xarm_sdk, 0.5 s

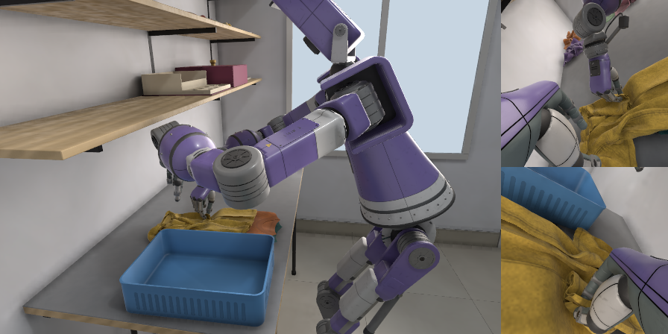R 527 -56 34, 0 0 -100, 46 89 0, 0, tips 16 39 123, 17 55 124, 6 44 65, -10 41 57. L 542 115 196, 11 2 -99, -30 95 -1, 25, tips 15 -19 124, 15 -74 126, 6 -43 74, -10 -40 66. Base. Camera 145 946 569, 19 -93 -32, -98 -19 -3
right.set_servo_cartesian([527.5, -55.5, 34.3, -180.0, -0.2, 152.5])
right.set_gripper_position(0)
right.move_thumb(15.8, 38.7, 122.8)
right.move_index(16.9, 54.7, 123.9)
right.move_middle(6.3, 44.0, 65.1)
right.move_ring(-10.0, 41.5, 57.3)
left.set_servo_cartesian([541.8, 115.0, 195.6, -179.4, 6.2, -162.7])
left.set_gripper_position(217)
left.move_thumb(14.7, -19.1, 124.5)
left.move_index(15.1, -74.0, 125.5)
left.move_middle(5.8, -43.3, 74.0)
left.move_ring(-9.8, -40.0, 66.0)
base.move(0.0, 0.0, 0.0)

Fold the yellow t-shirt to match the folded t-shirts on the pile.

right.set_servo_cartesian([531.2, -71.5, 57.6, -180.0, -0.2, 152.5])
right.move_thumb(17.0, 52.0, 118.0)
right.move_index(19.1, 41.2, 119.3)
right.move_middle(6.3, 45.0, 62.6)
right.move_ring(-10.0, 42.2, 56.2)
left.set_gripper_position(220)
left.move_thumb(14.7, -18.9, 124.5)
left.move_index(15.0, -74.7, 125.4)
left.move_middle(5.7, -43.2, 73.6)
left.move_ring(-9.8, -40.3, 65.5)
base.move(0.1, 0.1, 0.0)
